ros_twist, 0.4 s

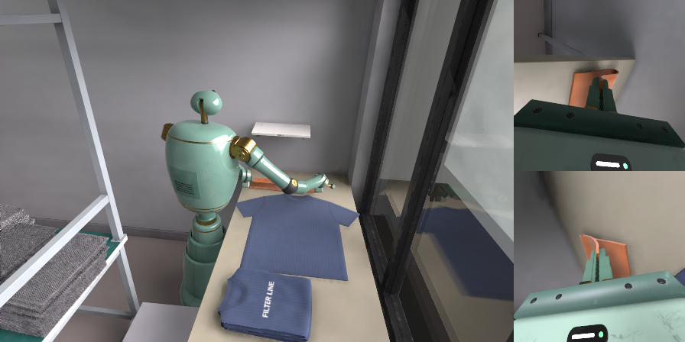R 556 -511 837, 72 27 -64, -60 -22 -77, 3. L 395 -69 834, 71 28 -64, 60 23 77, 3. Base. Camera -1192 -948 1877, 79 40 -47, 46 -89 1

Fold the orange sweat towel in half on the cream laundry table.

right_twist: {linear: {x: -0.028, y: -0.010, z: -0.013}, angular: {x: 0.00, y: 0.00, z: 0.00}}
right_gripper: {position: 0.000}
left_twist: {linear: {x: -0.028, y: -0.012, z: -0.016}, angular: {x: 0.01, y: -0.01, z: 0.00}}
left_gripper: {position: 0.000}
cmd_vel: {linear: {x: 0.000, y: 0.000}, angular: {z: 0.000}}
